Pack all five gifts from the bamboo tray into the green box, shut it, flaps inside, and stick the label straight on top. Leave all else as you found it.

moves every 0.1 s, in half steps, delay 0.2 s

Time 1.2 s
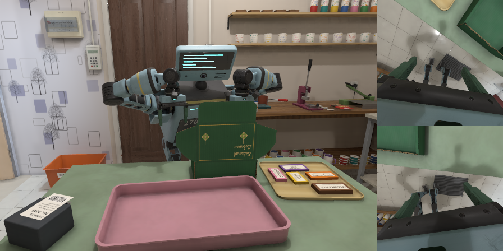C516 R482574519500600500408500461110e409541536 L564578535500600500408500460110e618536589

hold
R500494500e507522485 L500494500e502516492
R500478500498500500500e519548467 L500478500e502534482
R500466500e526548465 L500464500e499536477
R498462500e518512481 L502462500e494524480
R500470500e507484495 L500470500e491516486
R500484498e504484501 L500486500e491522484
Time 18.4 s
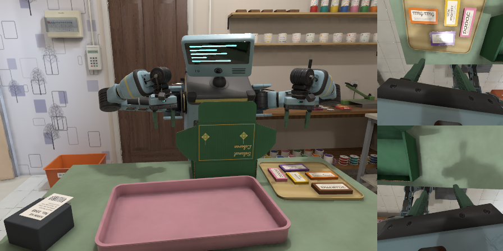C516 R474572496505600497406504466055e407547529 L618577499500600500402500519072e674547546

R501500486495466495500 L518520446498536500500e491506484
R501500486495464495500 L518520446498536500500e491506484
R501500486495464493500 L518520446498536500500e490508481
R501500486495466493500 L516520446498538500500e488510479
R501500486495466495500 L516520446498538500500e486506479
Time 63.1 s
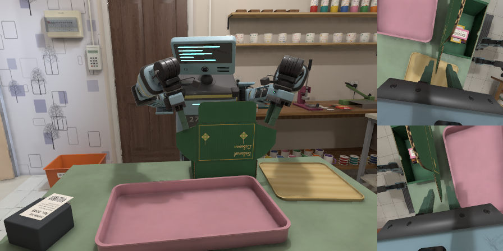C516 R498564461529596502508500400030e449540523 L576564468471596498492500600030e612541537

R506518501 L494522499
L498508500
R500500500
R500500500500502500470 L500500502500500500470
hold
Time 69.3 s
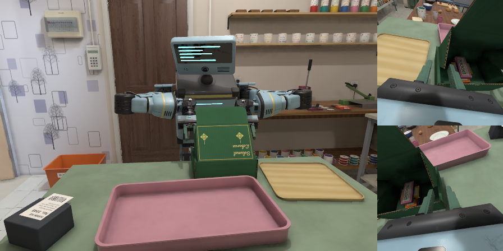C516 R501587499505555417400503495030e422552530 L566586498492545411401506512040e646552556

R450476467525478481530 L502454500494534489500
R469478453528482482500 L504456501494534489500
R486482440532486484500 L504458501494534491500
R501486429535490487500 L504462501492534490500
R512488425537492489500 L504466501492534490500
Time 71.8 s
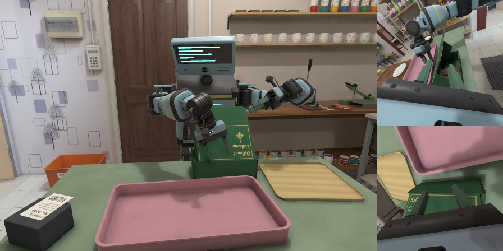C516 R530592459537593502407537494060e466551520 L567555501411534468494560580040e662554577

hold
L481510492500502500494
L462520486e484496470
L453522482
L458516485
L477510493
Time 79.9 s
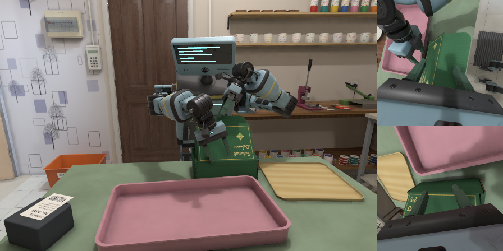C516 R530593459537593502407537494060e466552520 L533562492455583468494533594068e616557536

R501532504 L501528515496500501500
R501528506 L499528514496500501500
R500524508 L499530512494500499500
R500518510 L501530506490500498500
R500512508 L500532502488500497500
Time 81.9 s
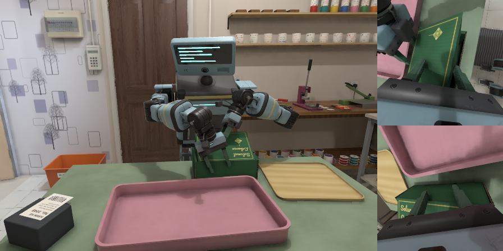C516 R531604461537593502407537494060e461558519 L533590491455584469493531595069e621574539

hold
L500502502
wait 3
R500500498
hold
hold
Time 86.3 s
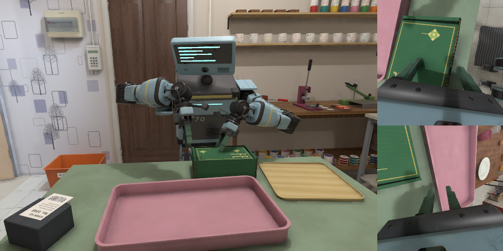C516 R500579460513582445517443419030e426541530 L532602500454583468493533594091e626581544

R502500498500500500500e502490502
Re500494502
hold
R498502498
R495502497 L500510502
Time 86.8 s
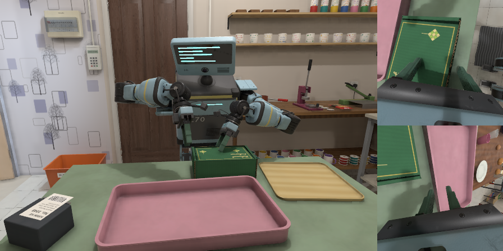C516 R500579460514582444520443421030e426540530 L532602500454583468493533594091e626581544

R472500486494504499500 L500488500509500498500
R446500474488510499500 L505462495511500498460
R422498465484514501500 L522446474512500501460
R408498460482516500500e456508525 L541448453516500501500
R403498457481518502500e455510527 L554460438520500502500
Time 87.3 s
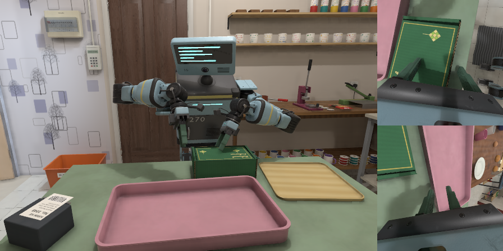C516 R494579457512579440517439422030e422542532 L533599499455584471494530595086e625579542

R403498457479518502500e457512528 L560472431520500500500
R400498458480518500500 L562478431520500500500
R400500458480518500500 L557478434520500502500
R403500457479516502500 L546484446516500501500
R403504455479516502500 L533488460510500500500
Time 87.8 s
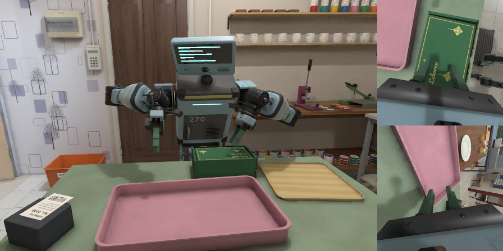C516 R468578445501567426505426433030e410545539 L547589484454588486493512599050e624571540

R403508457477516501500e478516518 L519494479506500499500
R405510457477516501500
R403514455477516503500
R405518455477514503500
R407520456477514501500
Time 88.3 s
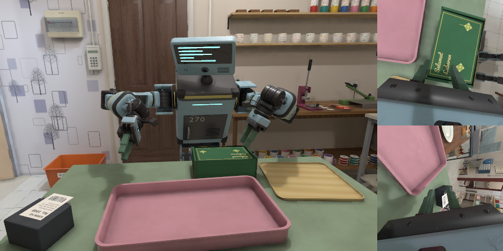C516 R442579433488551415497414448030e404550544 L555586475453588495494502600050e620567538

R407520456477516501500
R407518456477516503500
R413518459479514504500e510528490
R427514466483510503500e513520486
R448510475487508501500
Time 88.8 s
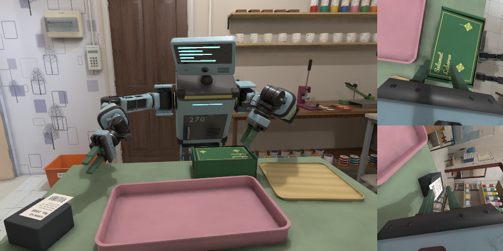C516 R416585421475533409493406468030e403559543 L555586475453588495494503600050e620567538

R472504486
hold
hold
hold
R498530498493500503496
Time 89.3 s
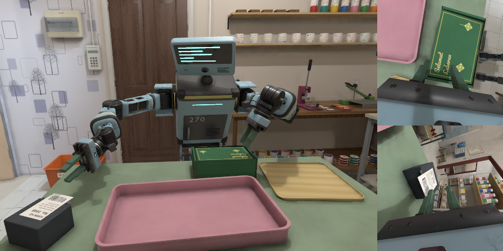C516 R404587415469524408493403477030e405563541 L555586475453588495494503600050e620567538

R497558497487498503500
R495570497487498503500
R495556497489498504500
R498534500
hold
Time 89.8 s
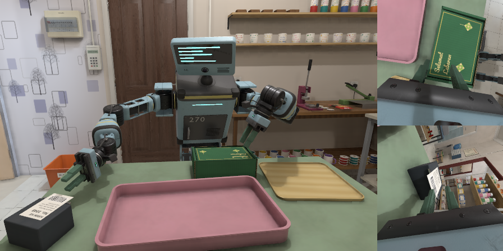C516 R403597415469517406495401484026e406570541 L555586475453588495494503600050e620567538

R500500500498500500500
hold
hold
hold
R497500485 L500500500500500500462
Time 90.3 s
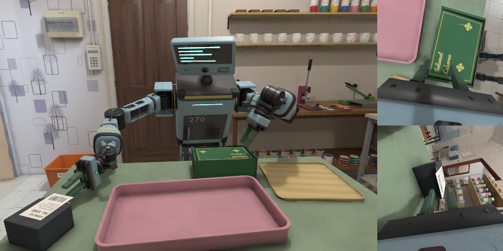C516 R403601415470514406496401487026e407574541 L555586475453588495494503600050e620567538

R492502470
R491502465
R491502474
R493500486
R497500495
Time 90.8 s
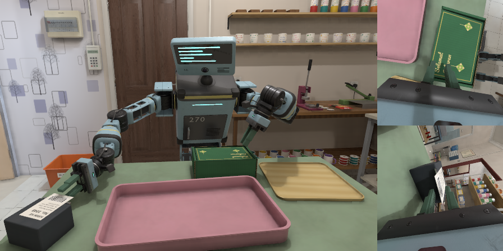C516 R402601410470514406496401487026e413575537 L555586475453588495493503600016e620567538

hold
hold
R500500500500500500474
hold
hold
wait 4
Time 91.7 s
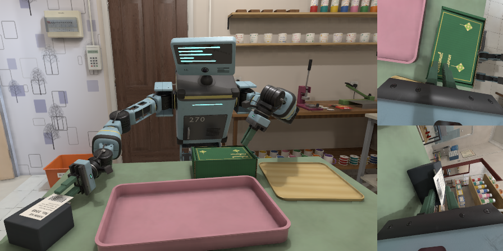C516 R401601408470514406496401487026e415576535 L555586475453588495494503600012e620567538

hold
R500500500
R499474504
R501442506e476458509
R515422517
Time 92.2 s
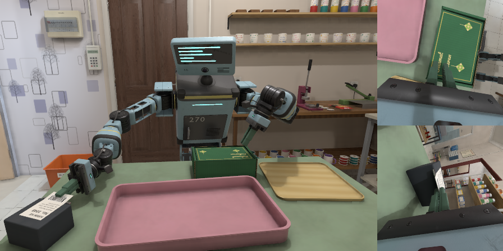C516 R401601408470514406496401487000e415576535 L555586475453588495494503600012e620567538

R537424528502496500500
R565448540502494500500
R586474547502494500500
R598486549502492500500e480486518
R600486550500492498500e487486512
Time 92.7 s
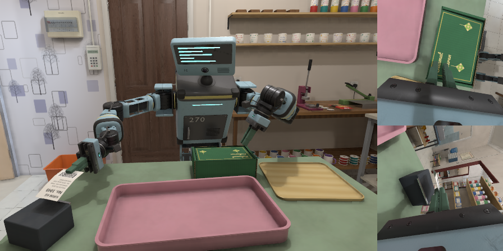C516 R411584415472515405496401486000e406565540 L555586475453588495494503600012e620567538

R599486552500492498500
R599488552502492500500
R598484549502492500500
R598486549500492500500e508492491
R600486550500492498500e513490486
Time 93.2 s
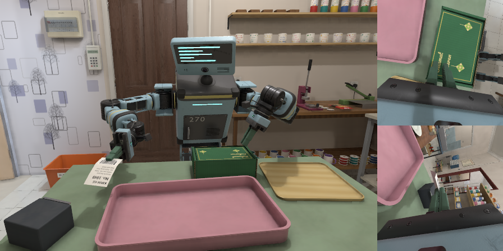C516 R437580429479516404497401484000e402562544 L555586475453588495494503600012e620567538

R599488552502494498500e521492480
R599490554502494500500e523496478
R597492555500492500500e525498477
R594496557500492498500e530500476
R591500560502492498500e532500474
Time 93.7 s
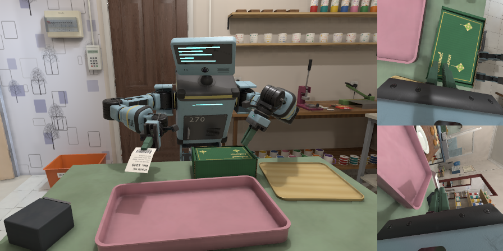C516 R463577444485518403498402483000e406561540 L555586475453588495494503600012e620567538

R591502562502494500500e537500471
R590510566502494500500e546504467
R588506566500494500500e548502467
R586508565500492500500
R589506564500492500500
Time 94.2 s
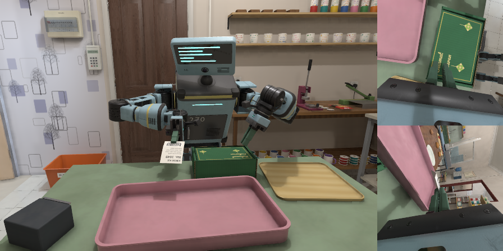C516 R488578461492519402499402481000e415561533 L555586475453588495494503600012e620567538

R588508566502494500500
R586508565502494500500e578506468
R588508566502494498500e586502469
R588508566500494498500
R587510563500494500500
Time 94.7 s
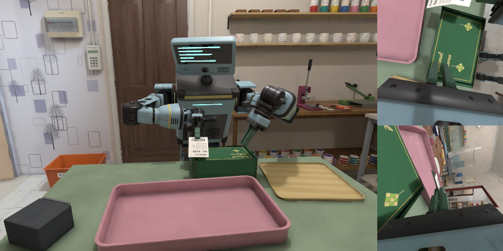C516 R514580481499520402500402480000e438563523 L555586475453588495494503600012e620567538

R581512560500494500500
R571520552500494500500
R549532537e560518498
R526542520498498500500e533518501
R510546508496498499500
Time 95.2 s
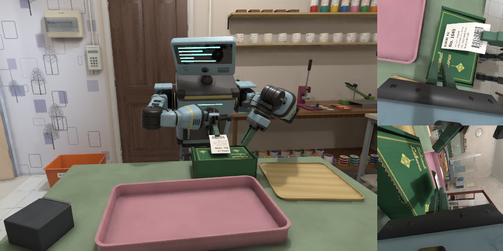C516 R532584495504520402501402480000e457567520 L555586475453588495494503600012e620567538

R503542503
R500526500
hold
hold
hold
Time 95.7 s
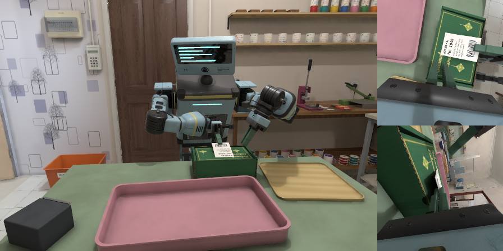C516 R535593497505518402501402482000e461573520 L555586475453588495494503600012e620567538

R499500494 L473510500
R501500488 L446520505
R500500490498500500500 L423528508500502500500
L423530508500504500500
L440534506
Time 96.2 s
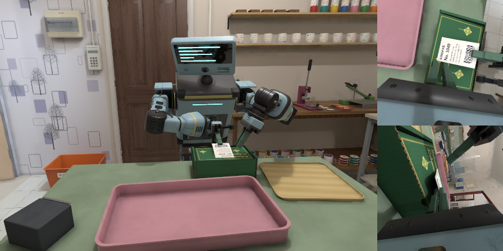C516 R534593496505518402501402482000e461573520 L547589476453588495494503600012e617568537

L463534502
L485534501
R500500500500500500514 L494530501
L498520502
Le504502501
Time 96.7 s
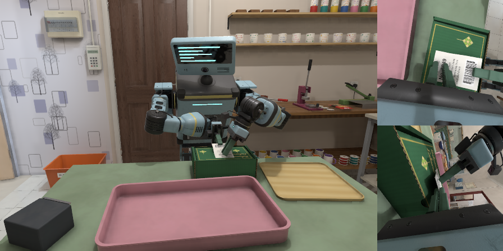C516 R535593495505517402501402483000e461573520 L536598477453588495495503600012e609573535

L500514500
hold
hold
hold
R498498508
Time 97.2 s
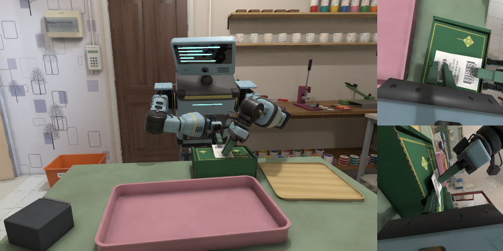C516 R535593496505517402500401483014e461573520 L536598477453588495495504600012e610573535

R503498517e511482496
R513498527502496500500e538420494
R504498528e557360500
R491500514500502502500e540386502
R488502510e522456505
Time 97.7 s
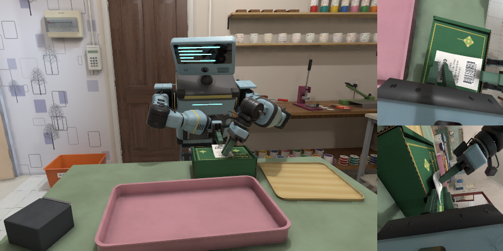C516 R536593500506517402501401483014e464566520 L536598477453588495496503600012e610573535

R486498519504502501500e515458505
R472486527e514424513
R445478519e485420515
R418474503504502499540e434434511 L500512500
R406472480506502499540e401448514 L500502508
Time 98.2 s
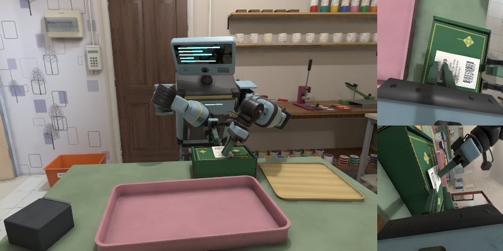C516 R530591505505517402501402483014e472544522 L536598477453588495496503600012e610573535

R410474462506500501537e383458520 L499488522
R419476448504500501500e382464528 L498486538
R425476439504500499500e380478536 L500494549
R428478434e370514536 L500514539
R427478429504500501500e365546539 L501522516
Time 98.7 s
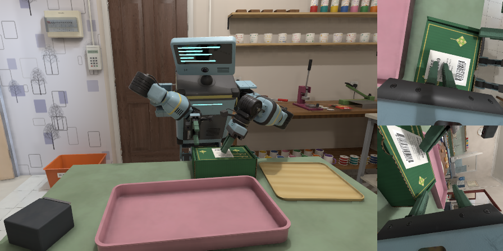C516 R507584496505522402501402478059e447530526 L535596483453588495495503600012e612573536

R425478429504500501500e380550546 L500520502
R428478434504500501500e408528550 L500512500
R440482444e432522543 L500500510
R456486456e448522532 L499486522
R475494474e472520517 L498486538
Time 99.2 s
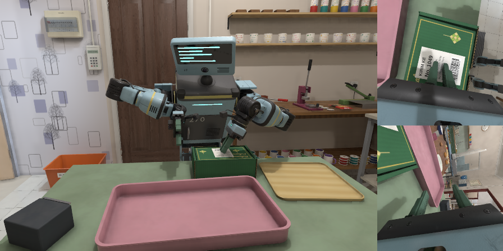C516 R488578478504525403501403475059e415537538 L535598486453588495495504600013e616576537

L498496549
R500498500 L500514537
L501522516
L499520504
hold
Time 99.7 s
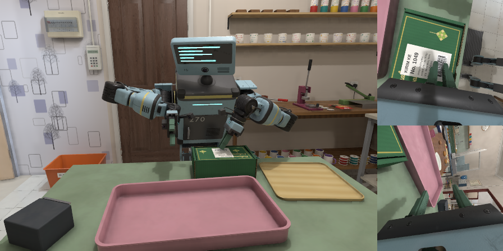C516 R483576473504525403502403475059e408540542 L535598496453588495495503600012e619577539

hold
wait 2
L500486500502500498518
L506458501502500498540
L525432507500500500540
L548430514500502500529
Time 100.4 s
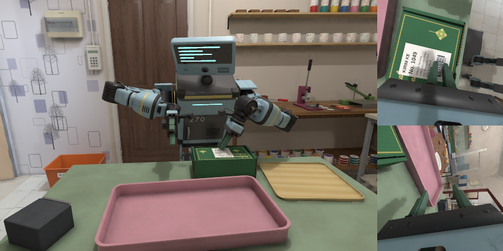C516 R483577473504525403501403475059e408540542 L535598496453588495495503600016e620577539

L570442519
L583456524500500500500e563478530
L589466525
L591468525
L589468525
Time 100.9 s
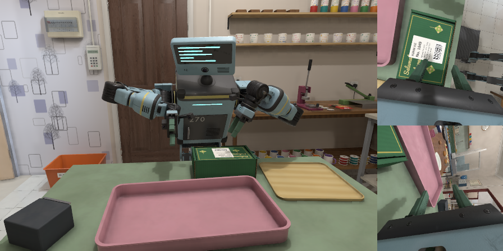C516 R483577473504525403501403475059e408540542 L549582500453588495495503600060e629570543

L583470524
L567474520
L548482514
L525490507
hold
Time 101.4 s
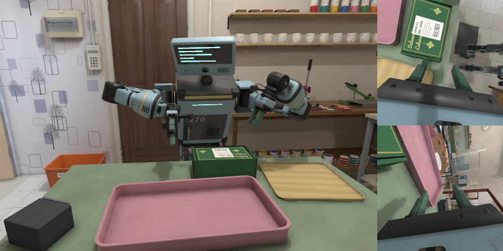C516 R483576473504525403501403475059e408540542 L571574507453588495495503600060e644568554

hold
hold
hold
hold
hold
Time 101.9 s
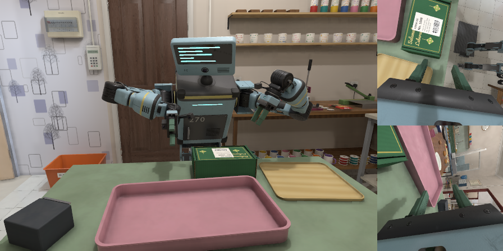C516 R483576473504525403501403475059e408540542 L574573508453588496495503600060e645567555

hold
hold
hold
hold
hold
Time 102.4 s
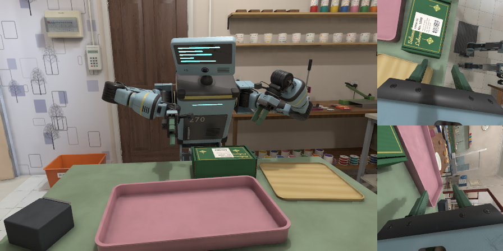C516 R483576473504525403501403475059e408540542 L574573508453588496495503600060e645567555

done
